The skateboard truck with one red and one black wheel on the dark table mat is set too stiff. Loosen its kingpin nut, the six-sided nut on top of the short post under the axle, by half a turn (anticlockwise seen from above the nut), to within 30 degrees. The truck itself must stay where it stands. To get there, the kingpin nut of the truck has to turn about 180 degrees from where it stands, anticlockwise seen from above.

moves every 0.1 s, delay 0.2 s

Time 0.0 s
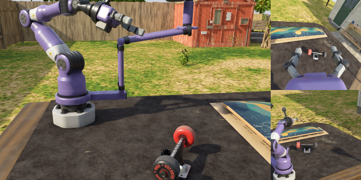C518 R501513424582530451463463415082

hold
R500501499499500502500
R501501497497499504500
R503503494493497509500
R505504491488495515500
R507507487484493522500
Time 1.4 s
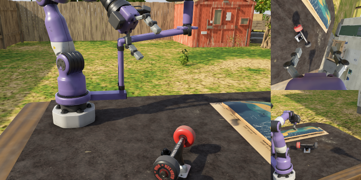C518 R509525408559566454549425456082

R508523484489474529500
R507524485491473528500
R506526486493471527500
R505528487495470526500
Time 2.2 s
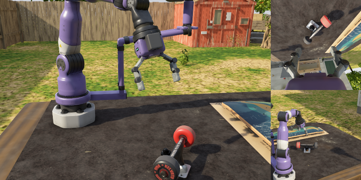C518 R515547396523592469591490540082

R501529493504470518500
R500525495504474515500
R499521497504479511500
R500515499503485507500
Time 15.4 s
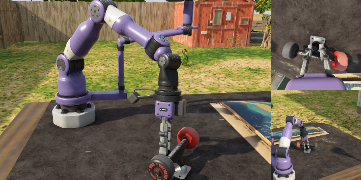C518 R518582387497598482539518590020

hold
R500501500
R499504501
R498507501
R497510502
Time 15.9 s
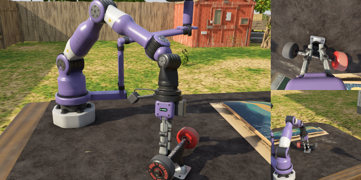C518 R518582387497598481539518590018

R496513502500500501500
R496514502500497502500
R496514502499493503500
R496513502498489504500
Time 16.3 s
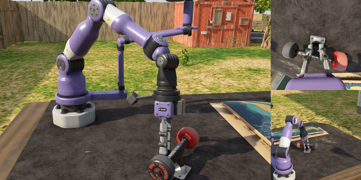C518 R518582387499598480538519591018

R496513502498486505500
R496513501499485505500
R497513501499485505500
R497513501498487504500
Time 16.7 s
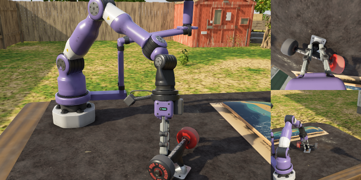C518 R518582387500597475523524594019

R498513501499489503500
hold
R498512501501497503500
hold
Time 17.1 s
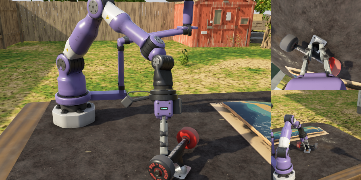C518 R517582387502596471507529596020

hold
R498510501503502501500
R498507500504506501500
R498504500
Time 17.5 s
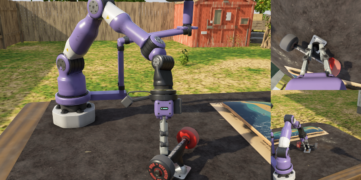C518 R517582387501596471506529595019

R499501500502503501510
R499501500501501500505
hold
hold
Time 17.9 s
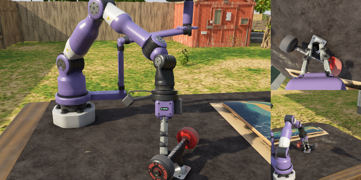C518 R517582387500597474511526596019

hold
hold
R500499500
R501497500
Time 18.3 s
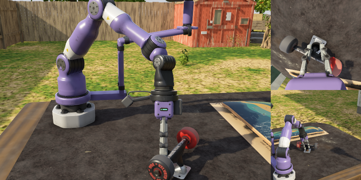C518 R517582387500597474511526596024

R502494500500501500500
R502496500501505500500
R501499500502509499493
R500500499503512498500
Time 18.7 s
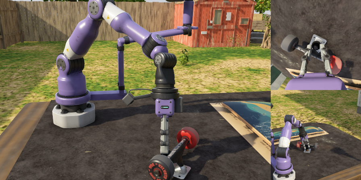C518 R518581387500597474513526596024

R500500500504514498500
R500500500503513498500
R500501500502511498500
R500502499
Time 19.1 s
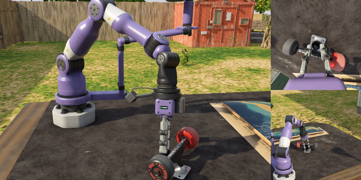C518 R518581387498598479531520593023

R501503499501502500500
hold
hold
hold
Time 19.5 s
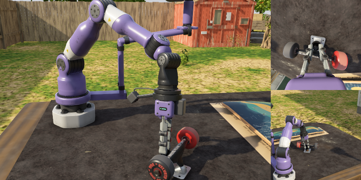C518 R518581387497598481539518590017

R500502499500500500482
hold
hold
R500502500499499500500
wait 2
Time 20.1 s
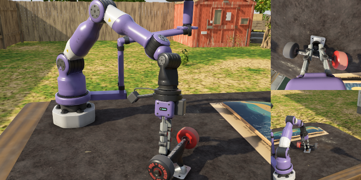C518 R518581387497598482539518590018

R500505500
R498508501
R497512502
R496515502
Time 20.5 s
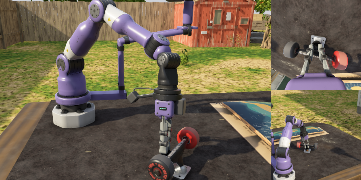C518 R518581387498598481539518590014

R496516502
hold
hold
R495516503
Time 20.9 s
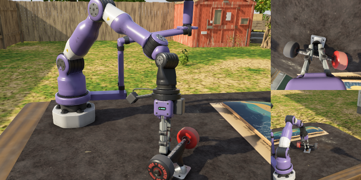C518 R518581387499598479539519590014

R495515504501499503500
R495515503500491504500
R495515503498482506500
R495515503496477507500
R495515503496477507500
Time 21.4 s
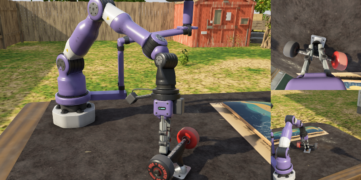C518 R518581387500598478535521591014

R495515502498485506500
hold
R495515502
hold
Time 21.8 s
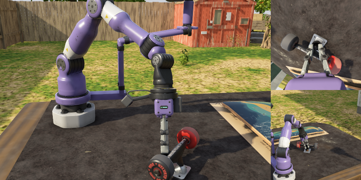C518 R518581387503596472509528596014

R495515502501496504500
R494515502498486506500
R494516502495475507500
R494516501494470508500
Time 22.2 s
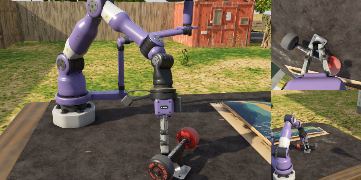C518 R518581387503596471505529596014

R494516501494472509500
R494516501496482507500
hold
hold
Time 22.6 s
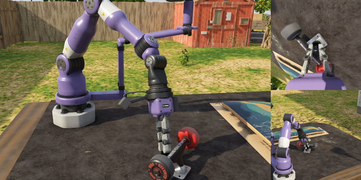C518 R518581387510593464468538587016

R497512501502502504500
R498509501503506503500
R499506501
R500504501501502502510
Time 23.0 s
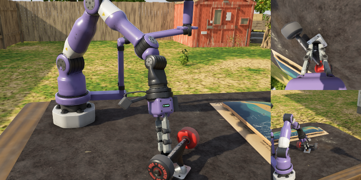C518 R518581387509593464467537587016

R500504501501500501504
hold
hold
hold
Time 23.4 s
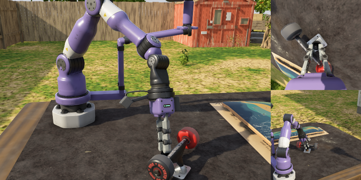C518 R518581387507593465470536588015

R500503500500500501500
R500502500
R500500500501504500500
R499497500502508499500
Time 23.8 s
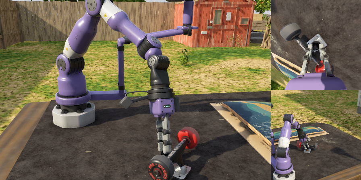C518 R518582387507593465470535589020

R499497500503512498500
R500499500504515498497
R501500500504516498500
R500500500504516497500
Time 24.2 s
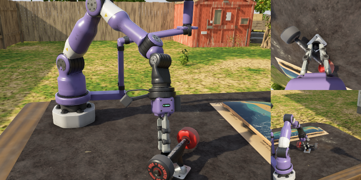C518 R517581387504595468483532593020

R500500500503513498500
R500500499502510498500
R501502499502506499500
R501503499
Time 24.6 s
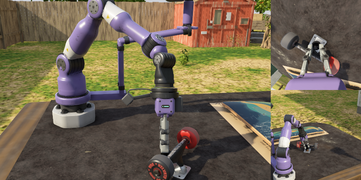C518 R518581387500596472505528596020

R501502500500500500500
R500502500499500500483
hold
hold
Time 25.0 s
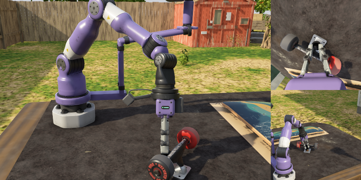C518 R518581387500596473509526596016

hold
R500504501
R498508502
R497511502
R496514503
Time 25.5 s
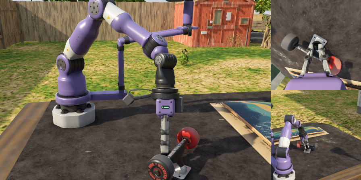C518 R518581387500596472509527596014

R496515503502500501500
hold
hold
R496515502501491504500
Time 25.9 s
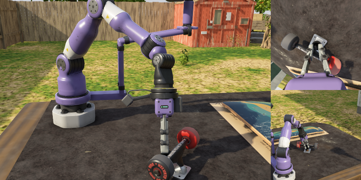C518 R518581387502596471509529595014

R495515502499482505500
R495515502497479505500
R495515502496479506500
R496515502496477507500
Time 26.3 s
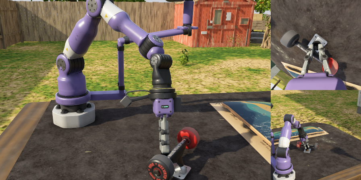C518 R518581387505595468493532594014

R496515501496478507500
R496515501498485506500
hold
hold
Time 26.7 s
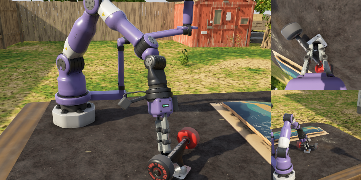C518 R517581387510592463466538586014

R497512502502502503500
R498509502503505502500
R499506501
R500504501501501502510
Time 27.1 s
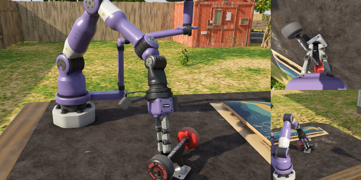C518 R517581387509593463466537586014

R500503501501500502506
hold
hold
hold
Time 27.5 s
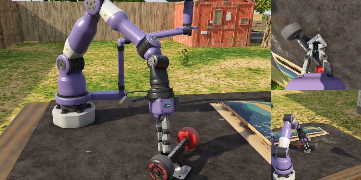C518 R517581387507593465468536588014

R500503501500499500500
R500502500500500500500
R500499500501504499500
R501497500502508499500
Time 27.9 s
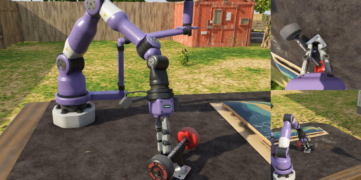C518 R517582387507593465468535588020

R501497500503511499500
R500499500503514498500
R500500500503516497500
R500500500504516497500
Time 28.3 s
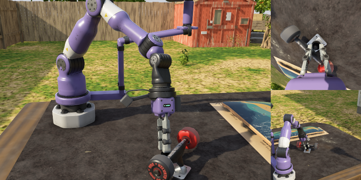C518 R518581387504595468481533593020

R500500500504515498500
R500500500504515498500
R501500499504516498500
R501500499504516498500
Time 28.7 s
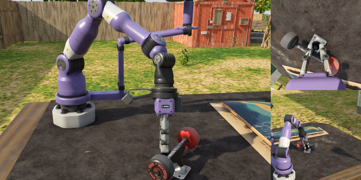C518 R518581387500596472505527596020

R500500500503515497500
R500499500503515497500
R500499500504515498500
R500500500504515498497
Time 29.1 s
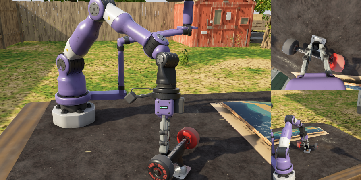C518 R518581387498598478529522593020

R501501500504516497500
R501500500504515497500
R500500500503513498500
R500500500502510499500
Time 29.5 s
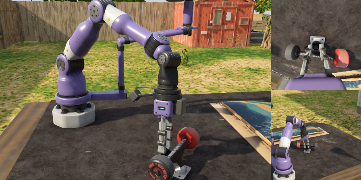C518 R518581387497599485551514585019

R500502500501505499500
R501503499
R501502499500500500500
hold
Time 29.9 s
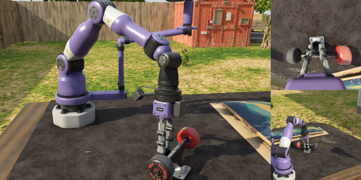C518 R518581387498599488561511578017

hold
R500502500500500500482
hold
hold
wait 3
